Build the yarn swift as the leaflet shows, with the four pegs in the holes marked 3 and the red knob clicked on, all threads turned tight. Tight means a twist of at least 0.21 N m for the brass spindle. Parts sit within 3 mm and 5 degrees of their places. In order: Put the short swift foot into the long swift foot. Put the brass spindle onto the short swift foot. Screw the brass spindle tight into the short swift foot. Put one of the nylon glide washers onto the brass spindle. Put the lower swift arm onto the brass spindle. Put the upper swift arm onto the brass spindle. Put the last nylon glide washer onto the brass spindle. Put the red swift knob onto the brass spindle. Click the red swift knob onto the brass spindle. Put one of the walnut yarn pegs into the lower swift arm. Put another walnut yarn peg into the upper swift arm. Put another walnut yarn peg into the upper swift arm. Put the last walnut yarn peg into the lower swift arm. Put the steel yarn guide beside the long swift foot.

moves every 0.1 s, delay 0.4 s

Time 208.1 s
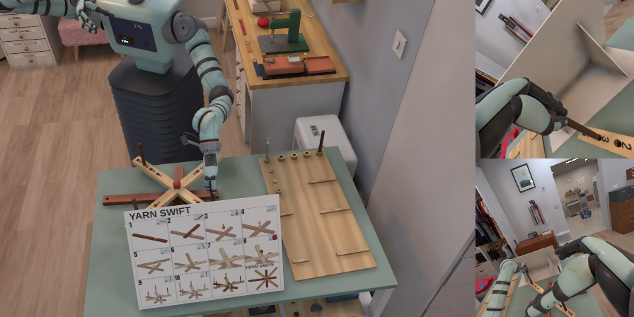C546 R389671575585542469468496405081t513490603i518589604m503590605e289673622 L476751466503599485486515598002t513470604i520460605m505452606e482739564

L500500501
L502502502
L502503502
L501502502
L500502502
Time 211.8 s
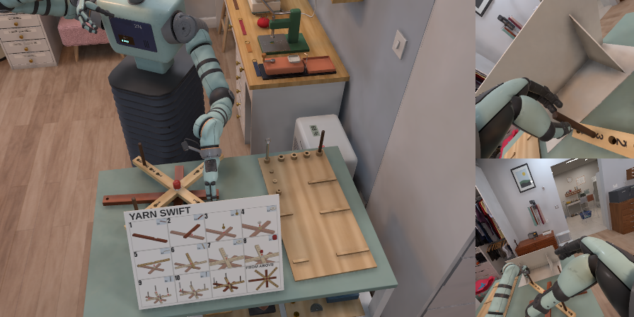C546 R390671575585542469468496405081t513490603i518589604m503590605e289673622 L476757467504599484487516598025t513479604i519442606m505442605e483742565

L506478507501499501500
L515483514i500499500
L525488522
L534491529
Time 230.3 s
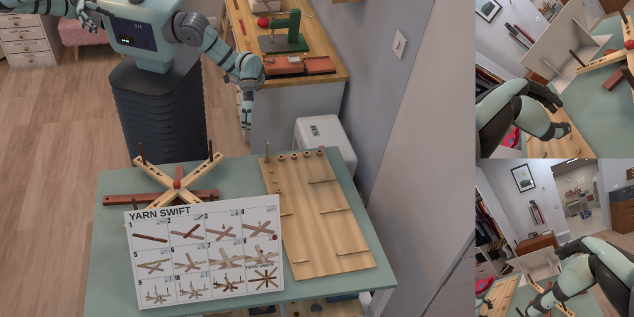C546 R390671575585542469468496405081t513490603i518589604m503590605e289674622 L507745534500598482494518598026t512480604i520442606m505441605e512757615

L507509503500498499500
hold
L500499501
hold
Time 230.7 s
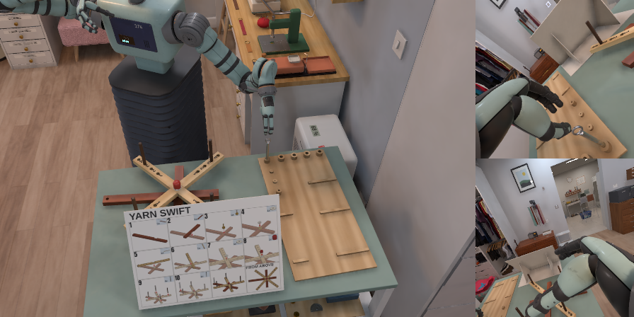C546 R390671575585542469468496405081t513490603i518589604m503590605e289674622 L523753537503598482484519597026t512480604i520442606m505441605e508763620

L499499501
L499505501
L499512501499499500500
L499518501
L499521501
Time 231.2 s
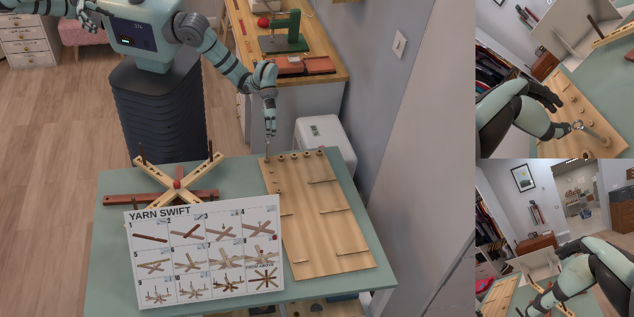C546 R389671575585542469468496405081t513490603i518589604m503590605e289674622 L524755537503598482483519597026t512480604i520442606m505441605e506764620

L499521502e485512503
L500518502t500497500i500505499m500502500
L500512501t500495500i500507499m500505500
L499507501t500495500
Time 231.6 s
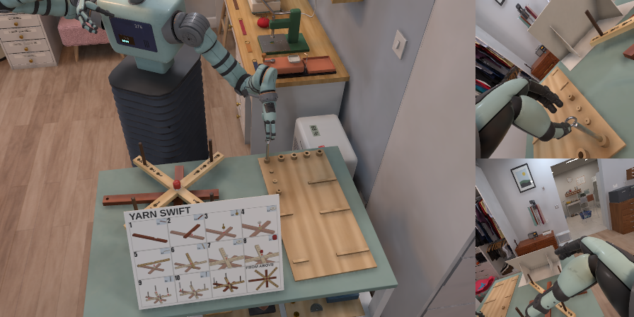C546 R390671575585542469468496405081t513490603i518589604m503590605e289674622 L524761537503598481482519596026t512480604i520442606m505441605e503767622

L499503501t500495500i499505500m500505500
L500500501500500499500t500496500i499504500m500505500
Lt500496500i500504500m500505500
Lt500496500i500504500m500505500
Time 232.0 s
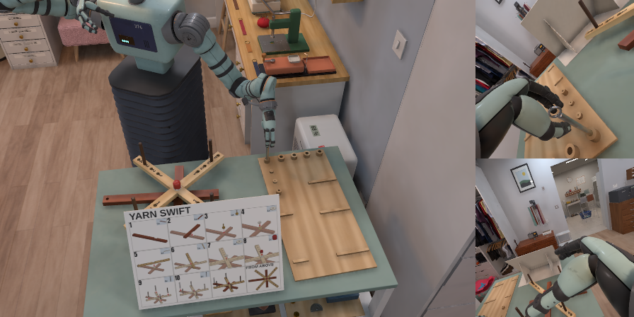C546 R389671575585542469468496405081t513490603i518589604m503590605e289674622 L524769537503598481482519596021t513478604i521445605m505443605e498771623

Lt500495500i500504500m500505500
Lt500495500i500504500m500505500
Lt500501500i499500500m500505500
L499497502t500498499i500501499m500501499
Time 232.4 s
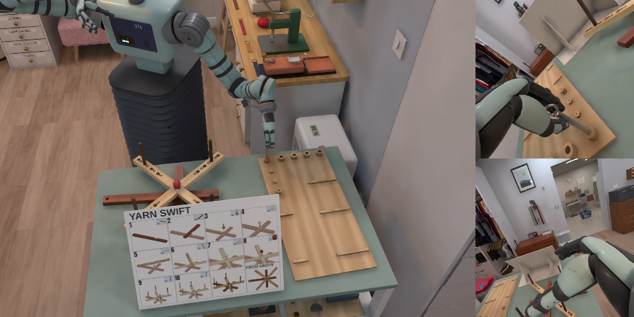C546 R390671575585542469468496405081t513490603i518589604m503590605e289674622 L524770537504598481482519596010t513473605i520451605m505449605e497772624

L499495502t501493498i499503499m500501499
L500493501t501488496i499505498m500502498
L500488501t501491497m500502499
L499484501m500503498
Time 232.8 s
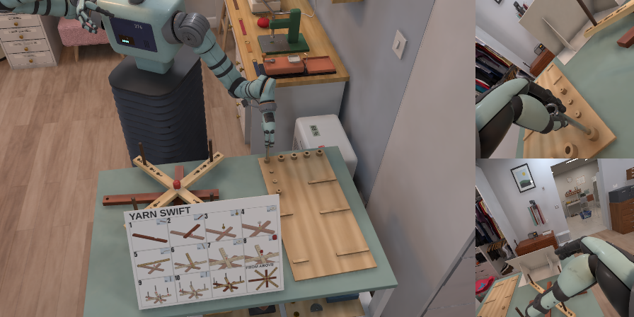C546 R390671575585542469468496405081t513490603i518589604m503590605e289674622 L524770537504598481482519596004t512470605i520453606m505454606e497772624

L499483502
L499484502t501492497i499505498
L500489501t501490497i499506498m500503499
Lt501489497m500504499
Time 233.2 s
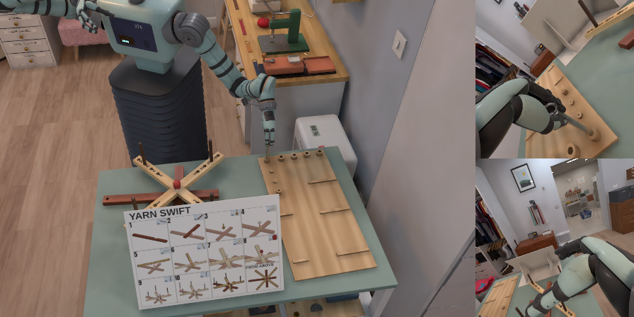C546 R390671575585542469468496405081t513490603i518589604m503590605e289674622 L524768537504598481482519596002t513468604i520453605m505454605e499771623

hold
Lt501490497m499504498
L497497501
L490492497500503500500e500498494
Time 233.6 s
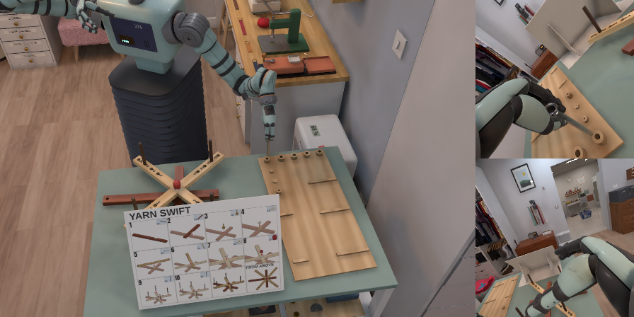C546 R390671575585542469468496405081t513490603i518589604m503590605e289674622 L524762537504598481482519596002t513469604i520454605m505454604e502768622

L482487493500507500500e503495489
L471484487500512500500e505493485
L461482482500515500500e506491479
L455481479500517500500e505489476
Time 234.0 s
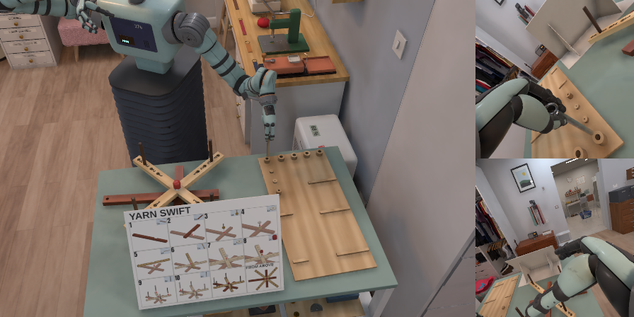C546 R390671575585542469468496405081t513490603i518589604m503590605e289674622 L524762537504598481482519596001t512468604i521454605m505455605e502768622

L452482478500518501500i498507498e503489473
L452483479500519501500e501488470
L451484479500519501500e498488469
L451485479500518501500e495489468
